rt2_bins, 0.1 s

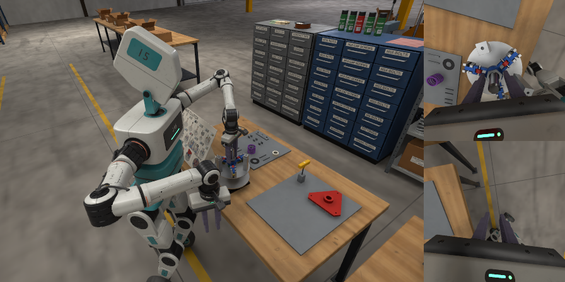R 399 -328 1028, 0 0 -100, -86 -50 0, 30. L 375 174 957, 0 0 -100, -34 -94 0, 54. Base. Camera 579 -878 1789, -24 80 -56, 97 25 -5

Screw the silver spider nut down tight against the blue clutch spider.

0 128 128 128 128 128 128 195 128 128 128 127 127 172 147 128 128 128
